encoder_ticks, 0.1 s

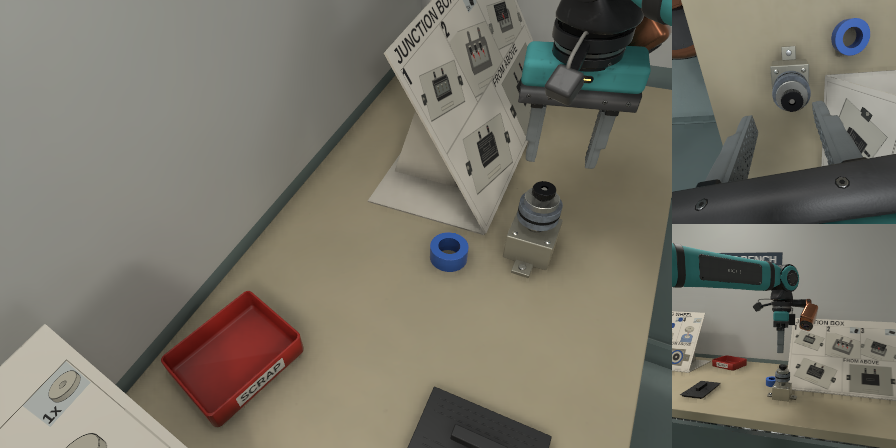R joints 47 -10 99 0 91 46, 400 -360 182, 0 0 -100, 100 -4 0, 52. Camera 470 150 566, 28 -65 -71, -95 -29 -11
2580,1939,3172,2047,3082,2568,52

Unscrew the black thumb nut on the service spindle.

2580,1939,3172,2047,3081,2568,52
